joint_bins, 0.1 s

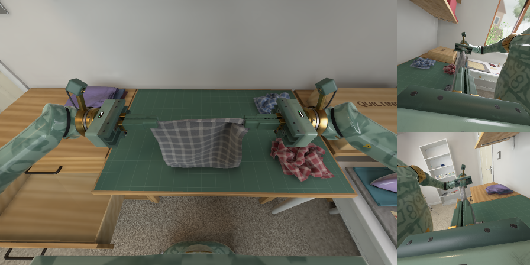R joints 39 64 -39 123 164 -51 112, 392 -116 1070, 0 100 0, 100 0 1, 2. L joints 31 56 -28 123 153 -55 125, 390 107 1070, 0 -100 0, -100 0 0, 2. Torso joints 294. Base. Head 0 52. Camera 159 0 1322, 62 0 -78, 0 -100 0

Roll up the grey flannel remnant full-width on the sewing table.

117 121 144 129 117 123 116 3 124 123 135 129 122 124 109 10 128 128 128 128 128 128
